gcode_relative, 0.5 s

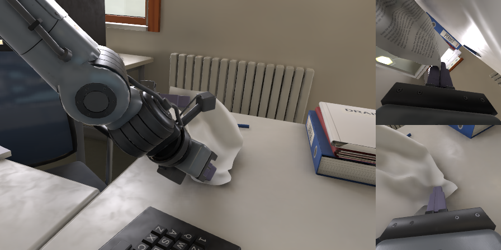R 572 -88 19, 41 65 -64, 84 -54 0, 0. L 485 114 87, 99 12 2, -10 88 -46, 6. Base. Camera 599 -557 291, -14 92 -36, 98 18 7

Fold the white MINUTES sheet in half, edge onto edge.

T2 G91 G1 X-5.5 Y-45.9 Z23.2 A39.8 B-4.2 C-3.8 S0.0
